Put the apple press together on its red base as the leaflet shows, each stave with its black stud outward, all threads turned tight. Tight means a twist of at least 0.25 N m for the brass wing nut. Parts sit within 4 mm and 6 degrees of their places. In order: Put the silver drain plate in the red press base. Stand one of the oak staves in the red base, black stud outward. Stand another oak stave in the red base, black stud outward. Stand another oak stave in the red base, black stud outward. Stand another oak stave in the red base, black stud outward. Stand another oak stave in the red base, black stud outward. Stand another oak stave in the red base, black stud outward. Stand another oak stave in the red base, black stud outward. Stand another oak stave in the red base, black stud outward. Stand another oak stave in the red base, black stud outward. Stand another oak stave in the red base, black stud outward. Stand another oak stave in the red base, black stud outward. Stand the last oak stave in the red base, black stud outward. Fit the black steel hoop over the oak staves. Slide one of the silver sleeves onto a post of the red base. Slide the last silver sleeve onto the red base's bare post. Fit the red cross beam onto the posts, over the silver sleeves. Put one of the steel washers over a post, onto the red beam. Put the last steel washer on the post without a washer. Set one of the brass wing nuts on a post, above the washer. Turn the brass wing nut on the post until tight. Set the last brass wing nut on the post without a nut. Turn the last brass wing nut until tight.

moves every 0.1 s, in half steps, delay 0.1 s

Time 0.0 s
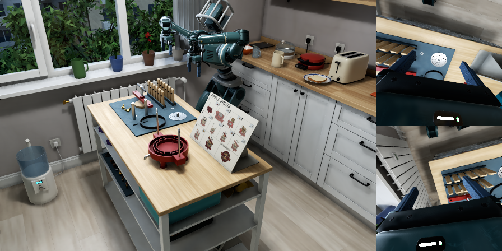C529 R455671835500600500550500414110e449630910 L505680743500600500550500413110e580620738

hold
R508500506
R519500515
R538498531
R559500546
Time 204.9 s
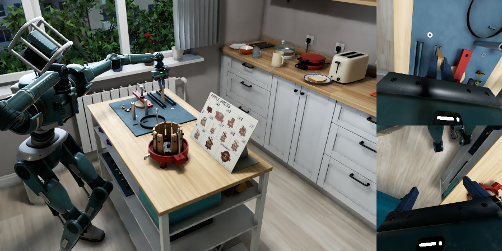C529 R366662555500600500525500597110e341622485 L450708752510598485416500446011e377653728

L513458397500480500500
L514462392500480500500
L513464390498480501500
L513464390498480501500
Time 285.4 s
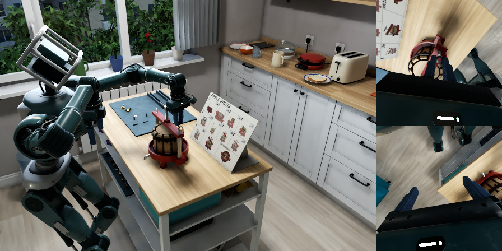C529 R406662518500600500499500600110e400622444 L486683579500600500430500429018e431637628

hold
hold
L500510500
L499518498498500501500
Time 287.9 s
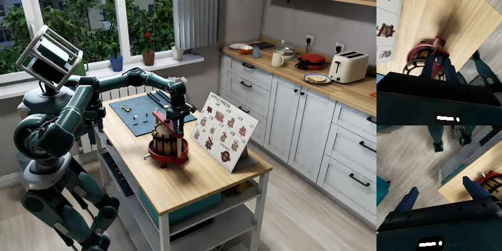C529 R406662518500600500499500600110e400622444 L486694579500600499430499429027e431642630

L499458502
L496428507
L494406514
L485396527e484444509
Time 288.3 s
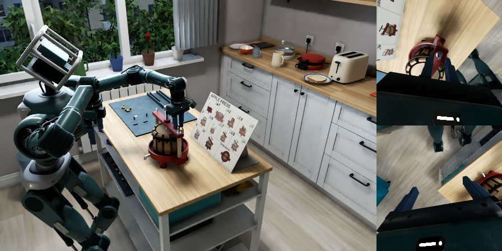C529 R406662518500600500499500600110e400622444 L486683580500600499430499429027e430636630

L476402542
L466418564
L458438578
L451466591
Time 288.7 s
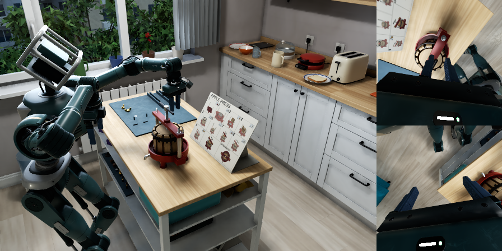C529 R406663518500600500499500600110e400622444 L480663590500600499430499429027e424627640

L446488596
L444508599502498501500
L446520598502498501503
L448530596
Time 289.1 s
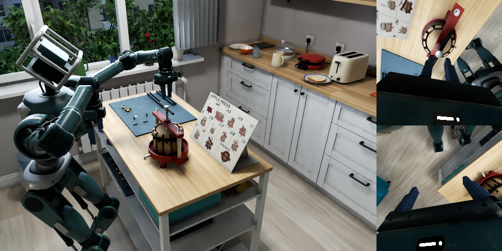C529 R406662518500600500499500600110e400622444 L468662610500600499430500428027e413630660

L447538594
L447540594
L449542593e425532567
L449542591
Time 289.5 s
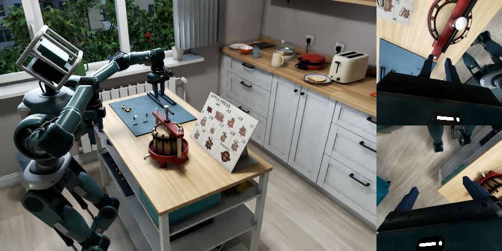C529 R406662518500600500499500600110e400622444 L457669630500600499430500428030e398637676

L449540591
L449540591
L449540591
L449542591
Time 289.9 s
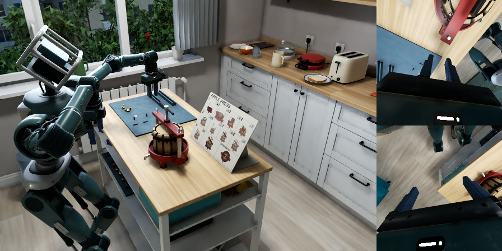C529 R406662518500600500499500600110e400622444 L446678650500600499430499428030e381646686

L451542591500500500503
L451540593
L449540593
L449540591502500501500
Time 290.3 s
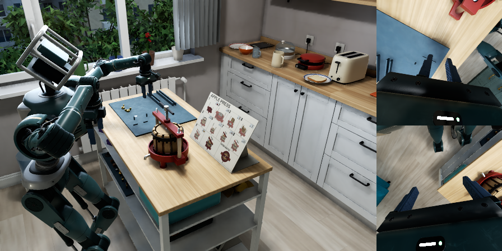C529 R406662518500600500499500600110e400622444 L435687669500600499430499428033e364654690

L451542591
L451544591
L452546588e440528494
L451550586
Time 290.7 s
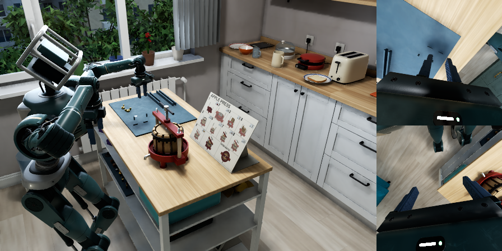C529 R406662518500600500499500600110e400622444 L424697689499600500430499428033e350659690

L455556585
L454564581
L458568578
L462576571
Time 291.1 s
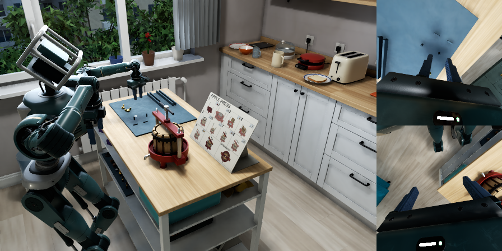C529 R406662518500600500499500600110e400622444 L414709706499600500430499428033e341662689

L466584564e482510495
L471592554e491510496
L478596541e504504501
L487592527e513500503
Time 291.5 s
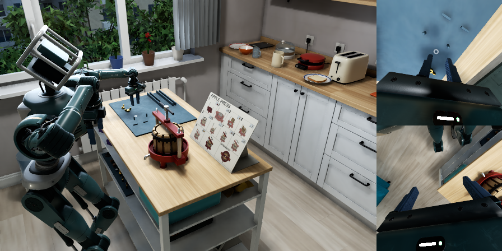C529 R406662518500600500499500600110e400622444 L406728719499600500430500428033e340663688

L494582514
L497558505499500498500
L498536501
L500516500
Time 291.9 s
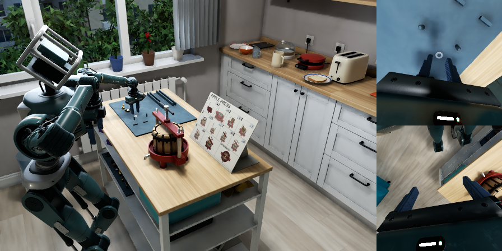C529 R406662518500600500499500600110e400622444 L405743722499600500430500428033e343663689

hold
hold
hold
hold
L501508498
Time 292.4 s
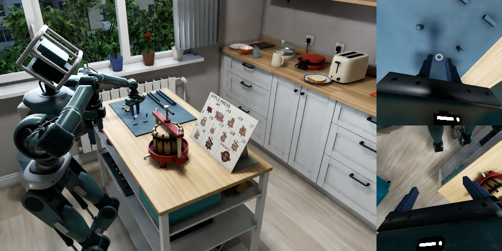C529 R406662518500600500499500600110e400622444 L405744722500600500430500428033e343663689

L501516498
L501518498
L502514499
hold
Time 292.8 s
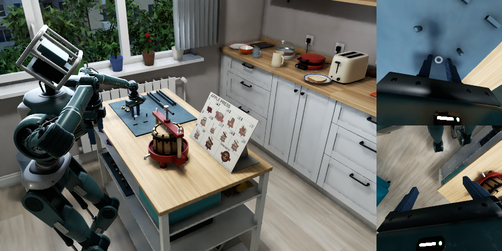C529 R406662518500600500499500600110e400622444 L405747722500600500430500428033e345662689

Le502492501
hold
L498504501500500500467
hold
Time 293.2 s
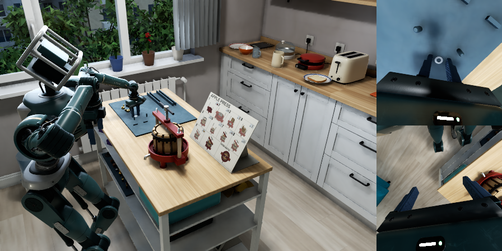C529 R406663518500600500499500600110e400622444 L405747722500600500430500428032e345661690

hold
hold
hold
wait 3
L501486498
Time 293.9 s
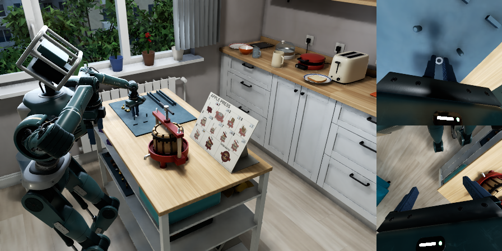C529 R406663518500600500499500600110e400622444 L405747722500600500430500428018e345661690

L506464492
L517440470
L529428446
L538428429
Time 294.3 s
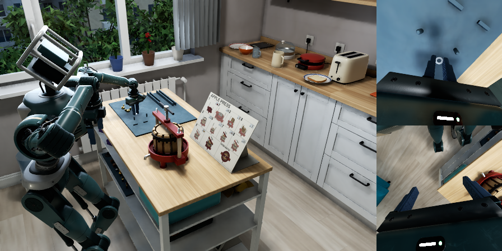C529 R406662518500600500499500600110e400622444 L407738718500600500430500428018e342661689

L542434420
L543438417e515502502
L545438417e522500504
L546438419e533496505
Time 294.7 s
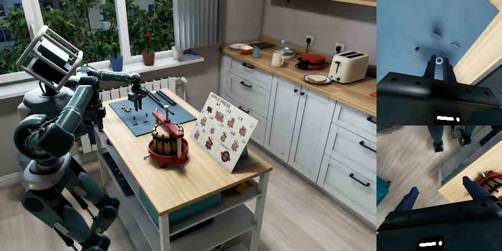C529 R406662518500600500499500600110e400622444 L417724701500600500430500428018e344661689

L543438417
L545436417
L543438417
L543438417
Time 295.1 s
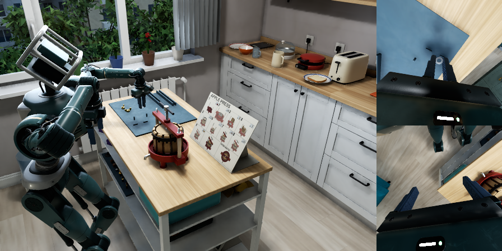C529 R406662518500600500499500600110e400622444 L426711683500600500430500428018e354658691

L545438417
L545438417
L546440419
L545440417
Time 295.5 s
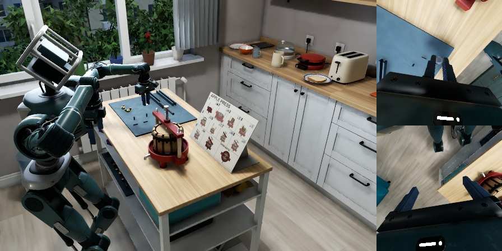C529 R406662518500600500499500600110e400622444 L436697666500600500430500428018e369653690

L544438419e576462481
L544438419e574454475
L544440419
L542446422
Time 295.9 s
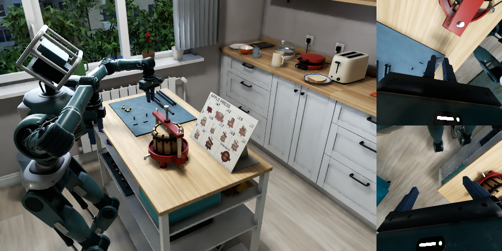C529 R406662518500600500499500600110e400622444 L446684648500600500430500428018e385644684

L538458429
L529490446
L519518464
L510532483
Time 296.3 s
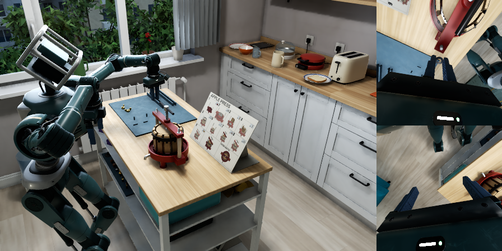C529 R406663518500600500499500600110e400622444 L453678635500600500430500428018e396640678

L505528495
L500516500
hold
hold
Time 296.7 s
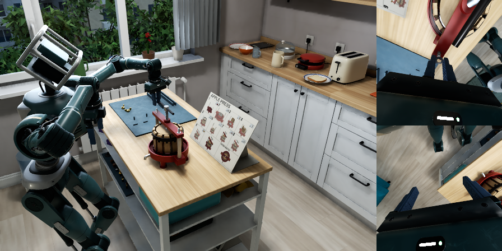C529 R406662518500600500499500600110e400622444 L454683633500600500430500428018e396641678

L500500500500502500500
hold
hold
L500510500
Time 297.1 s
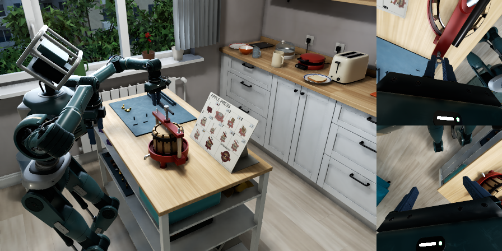C529 R406662518500600500499500600110e400622444 L454683633500600500430500429018e396641678

L500518500
L501524502
L501524502
L500522500
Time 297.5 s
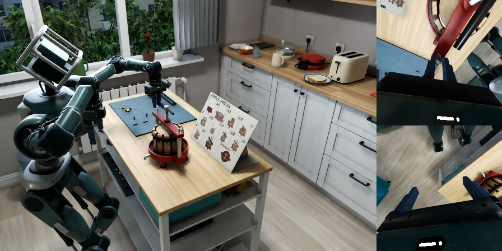C529 R406662518500600500499500600110e400622444 L454687633500600500430500429018e396643679

L500518500
L498520501
L498524501
L500522500
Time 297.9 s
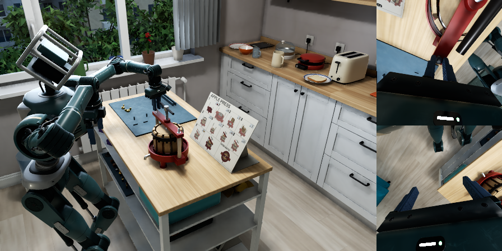C529 R406662518500600500499500600110e400622444 L454692633500600500430500429018e396645679

L500516500
L500508500498500501500
hold
hold
